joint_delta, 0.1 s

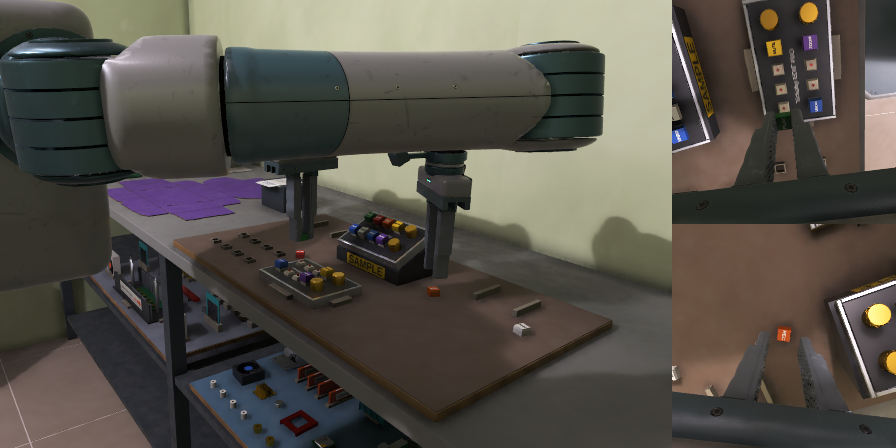R joints 94 31 -99 94 -88 82 -90, 644 -150 68, 0 0 -100, 47 88 0, 35. L joints 90 26 -90 116 90 -90 1, 506 59 97, 0 0 -100, -100 0 0, 18. Torso joints 659. Base. Camera -46 -742 397, 60 75 -28, 79 -61 3

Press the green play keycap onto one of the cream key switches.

R499499500500499499500500 L491499495499489505500491 B500500500
